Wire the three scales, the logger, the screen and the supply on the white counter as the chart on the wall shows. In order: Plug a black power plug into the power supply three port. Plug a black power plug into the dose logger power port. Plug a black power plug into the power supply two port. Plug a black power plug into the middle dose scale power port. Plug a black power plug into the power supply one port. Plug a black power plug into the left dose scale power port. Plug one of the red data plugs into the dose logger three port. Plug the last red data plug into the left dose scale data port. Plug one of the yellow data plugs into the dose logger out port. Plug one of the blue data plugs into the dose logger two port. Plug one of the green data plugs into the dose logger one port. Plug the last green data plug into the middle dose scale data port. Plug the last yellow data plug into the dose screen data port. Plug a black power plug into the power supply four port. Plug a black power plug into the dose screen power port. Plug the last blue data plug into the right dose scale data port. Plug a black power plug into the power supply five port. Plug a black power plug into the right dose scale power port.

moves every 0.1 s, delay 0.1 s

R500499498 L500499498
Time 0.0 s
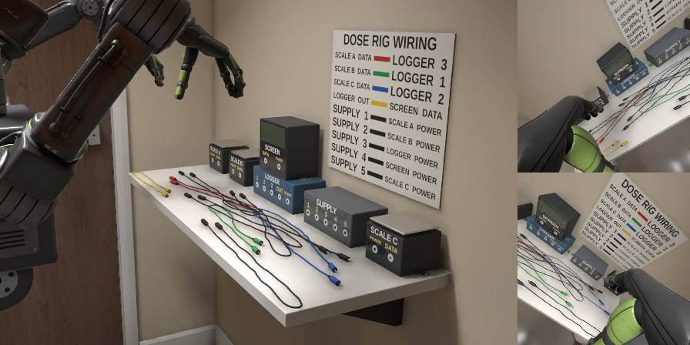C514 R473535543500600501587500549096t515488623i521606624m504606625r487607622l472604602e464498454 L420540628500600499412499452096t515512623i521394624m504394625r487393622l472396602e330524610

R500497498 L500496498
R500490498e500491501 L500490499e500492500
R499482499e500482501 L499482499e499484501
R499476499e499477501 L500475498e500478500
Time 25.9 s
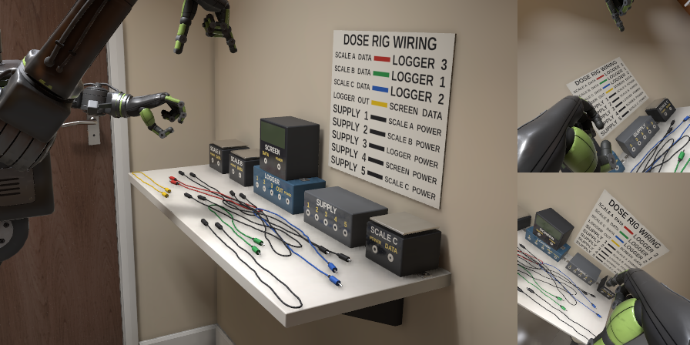C514 R473513543500600500587500549072t515488623i515605624m506544575r490540566l479539560e464476455 L451565595571569488431572502009t518470606i517435608m506457574r490460566l478461560e326544618

L513529487493498498500e513548494
L517525479493500498500e518545494
L520522470494502498500e524541494
L521519463496504499500
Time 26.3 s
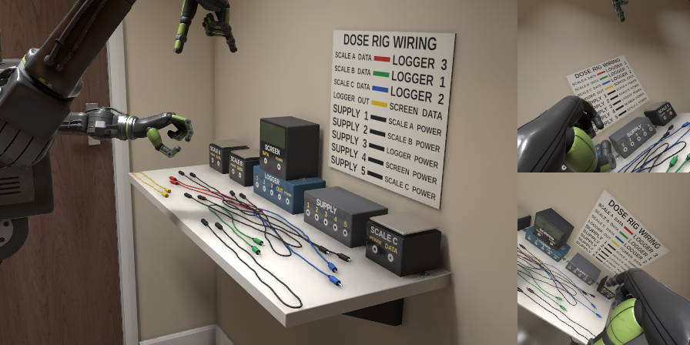C514 R474513543500600500587500549072t515488623i515605624m506544575r490540566l479539560e464476454 L456576590575564482434575492009t518470606i517435608m506457574r490460566l478461560e332565615

L521515457497506499500
L521511453497507498500e534528493
L519508451498508498500e535522493
L517505450500509498500e535518494
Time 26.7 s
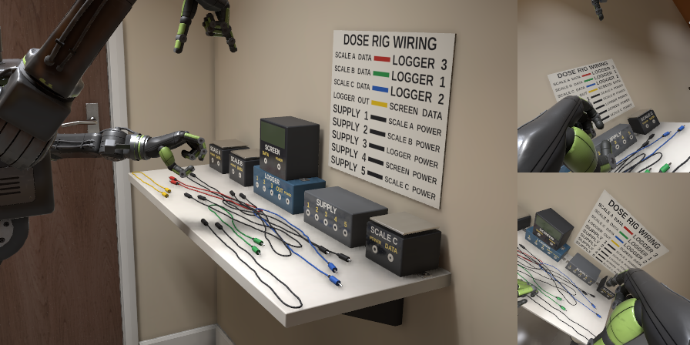C514 R474513543500600500587500549072t515488623i515605624m506544575r490540566l479539560e464476455 L466583572575561473435576493009t518470606i517435608m506457574r490460566l478461560e346579612

L514502450501509498500e535514494
L511501452502509498500e533510494
L508500455503509498500e531507494
L505499459503508498500e528505494
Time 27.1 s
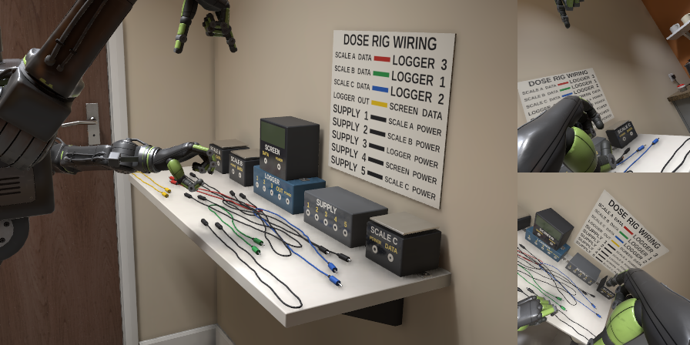C514 R474513543500600500587500549072t515488623i515605624m506544575r490540566l479539560e464476455 L473585551572559464438578503009t518470606i517435608m506457574r490460566l478461560e361586610

L503498464503507498500e525502495
L502498470502506498500e521501496
L501499476502505498500
L500499482502504499500
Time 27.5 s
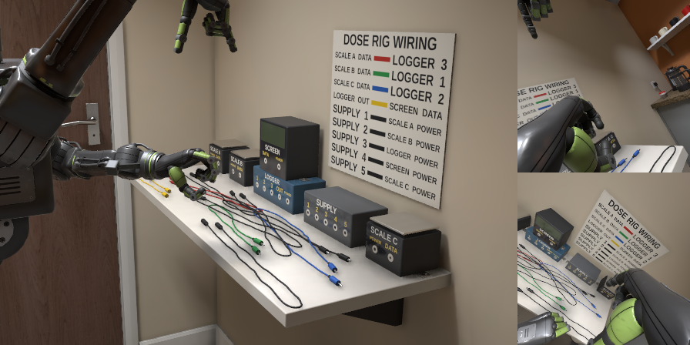C514 R474513543500600500587500549072t515488623i515605624m506544575r490540566l479539560e464476455 L476585535570558458441580512009t518470606i517435608m506457574r490460566l478461560e372587607

L499499488
L499499494501501500500
L499499498
hold
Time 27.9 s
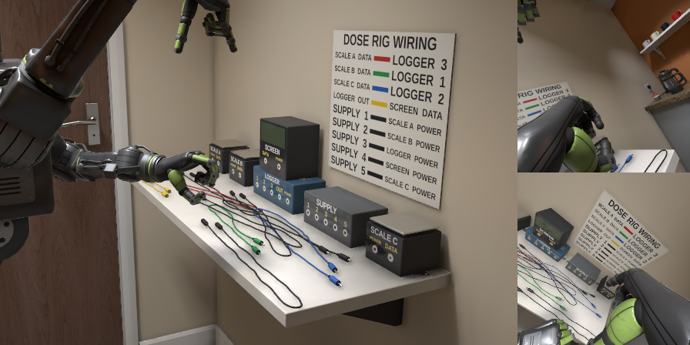C514 R474513543500600500587500549072t515488623i515605624m506544575r490540566l479539560e464476455 L476585529569559457442580516009t518470606i517435608m506457574r490460566l478461560e376588606

hold
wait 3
L499498498
hold
hold
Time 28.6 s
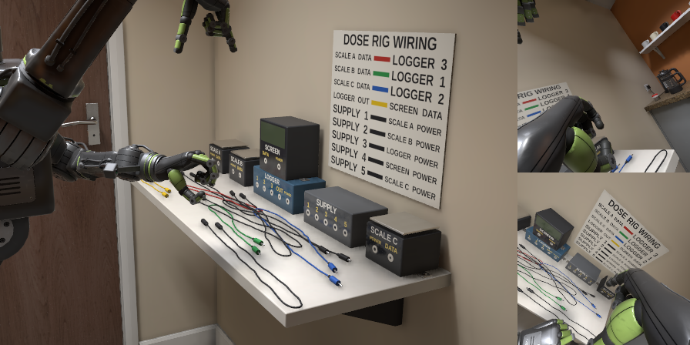C514 R474513543500600500587500549072t515488623i515605624m506544575r490540566l479539560e464476455 L476585529568559457442580517009t518470606i517435608m506457574r490460566l478461560e376588607

L499499499
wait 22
Le497505497
Le494512491
Le492517486
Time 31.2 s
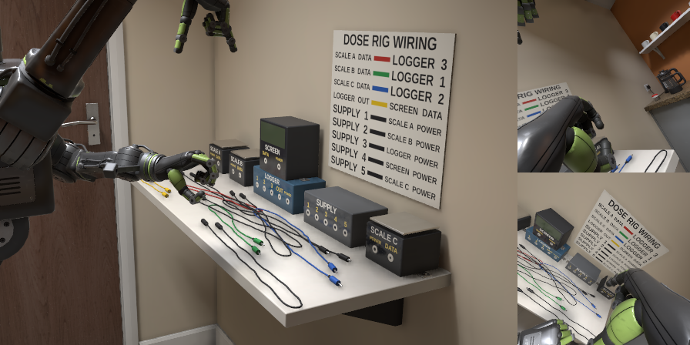C514 R474513543500600500587500549072t515488623i515605624m506544575r490540566l479539560e464476455 L476585529568559457442580517009t518470606i517435608m506457574r490460566l478461560e375588606

Le492518484
Le492518484
Le492518483
L500500500e493517481
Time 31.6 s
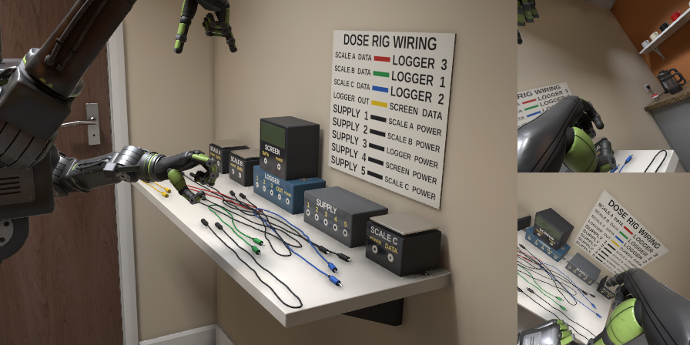C514 R474513543500600500587500549072t515488623i515605624m506544575r490540566l479539560e464476455 L476585529568559457442580517009t518470606i517435608m506457574r490460566l478461560e372596600

Le493517479
Le493518477
Le494518475
L499499499500500500500e494518471
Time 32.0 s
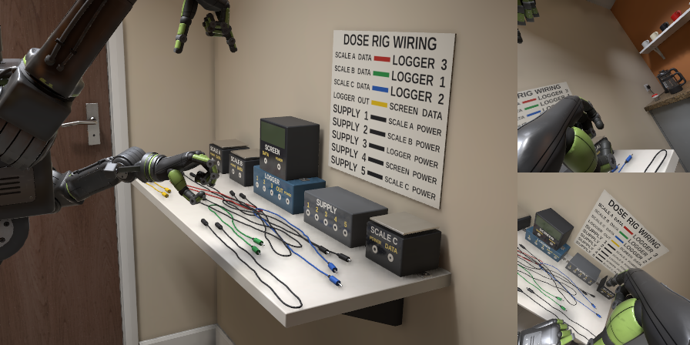C514 R474513543500600500587500549072t515488623i515605624m506544575r490540566l479539560e464476455 L476585529568559457442580517009t518470606i517435608m506457574r490460566l478461560e369603591

Le494518467
Le495518463
Le496517458
Le498515452
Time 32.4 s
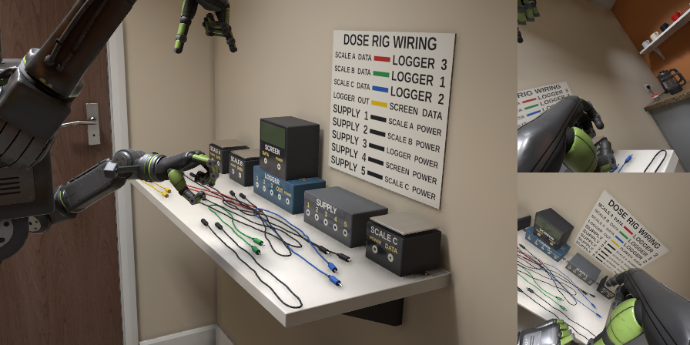C514 R474513543500600500587500549072t515488623i515605624m506544575r490540566l479539560e464476455 L476585529568558456442580516009t518470606i517435608m506457574r490460566l478461560e367611577

Le500513448
L499500500e502508457
hold
hold
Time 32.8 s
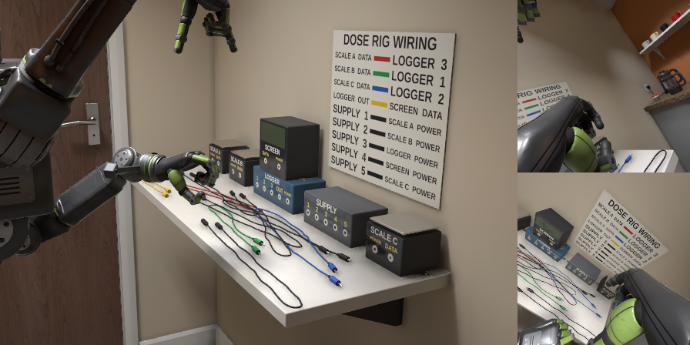C514 R474513543500600500587500549072t515488623i515605624m506544575r490540566l479539560e464476455 L476585529568558456442580517009t518470606i517435608m506457574r490460566l478461560e367616556

hold
hold
hold
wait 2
L499499499
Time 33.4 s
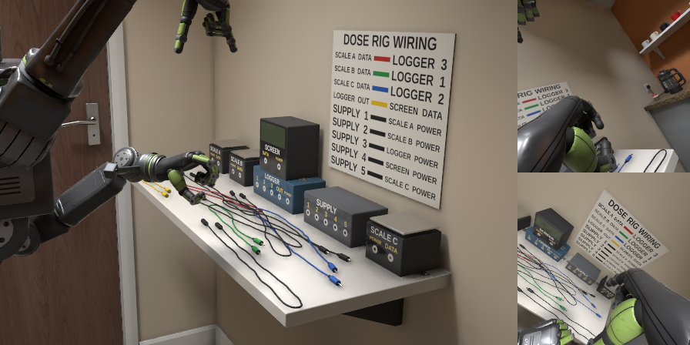C514 R474513543500600500587500549072t515488623i515605624m506544575r490540566l479539560e464476455 L476585529568558457442580517009t518470606i517435608m506457574r490460566l478461560e367616556

hold
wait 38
B501502501
B503506506
B505513512
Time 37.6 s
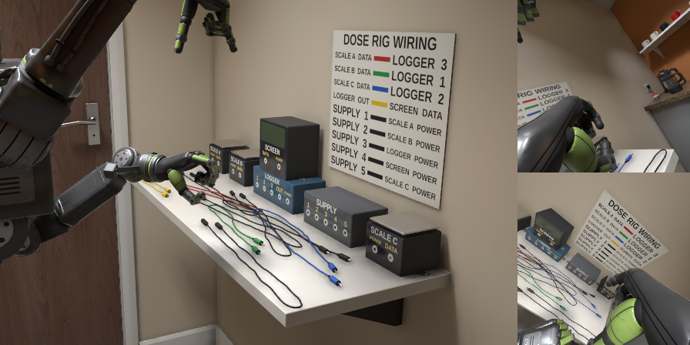C514 R473513543500600501587500549072t515488623i515605624m506544575r490540566l479539560e464476455 L476585530569559457442580517009t518470606i517435608m506457574r490460566l478461560e367616556

B508521519
B511529525
B514536531
B516542536
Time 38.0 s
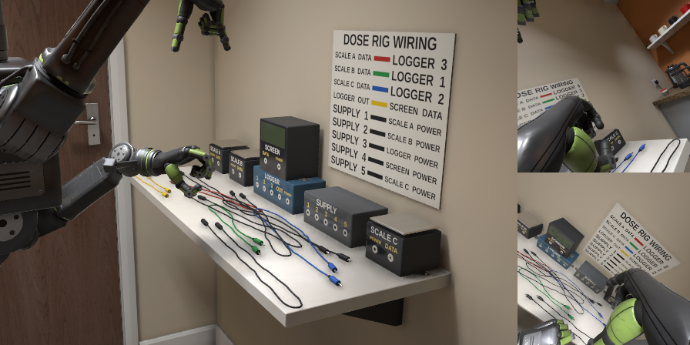C514 R469513560500600501584500554072t515488623i515605624m506544575r490540566l479539560e464475469 L472585546571559461441580513009t518470606i517435608m506457574r490460566l478461560e362616564

B518547541
B519552545
B521556549
B522560552
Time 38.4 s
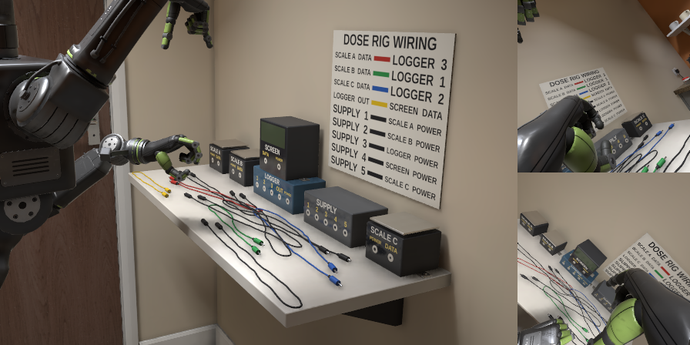C514 R456513593500600501576500565072t515488623i515605624m506544575r490540566l479539560e463476501 L461585580576559471440580505009t518470606i517435608m506457574r490460566l478461560e350616583

B522563554
B523566557
B523566557
B524566558
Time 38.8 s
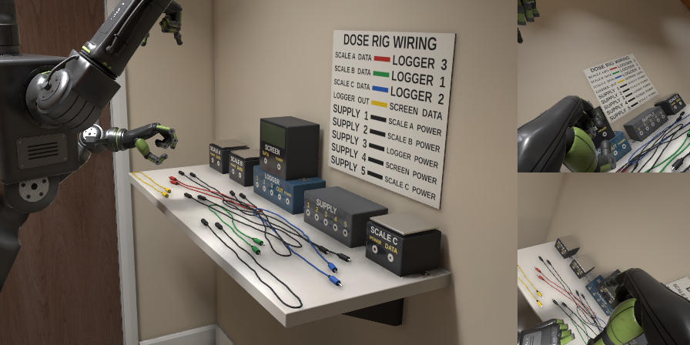C514 R432513634500600500564500577072t515488623i515605624m506544575r490540566l479539560e455475543 L439585622579559484440580495009t518470606i517435608m506457574r490460566l478461560e330616605

B524566557
B523565556
B522562554
B521559552
